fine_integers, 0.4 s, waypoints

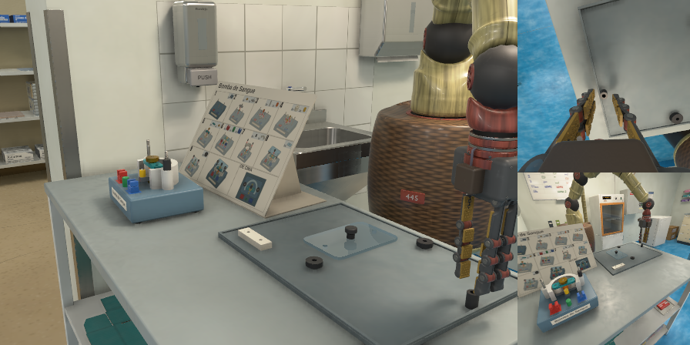R 640 256 67, 0 0 -100, -50 -87 0, 36. Camera 1337 393 401, -76 -58 -28, -61 79 0
63992,25585,6674,30324,-8074,-23,3631

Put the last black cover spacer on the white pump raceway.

63959,25576,3580,30391,-7950,13,3632
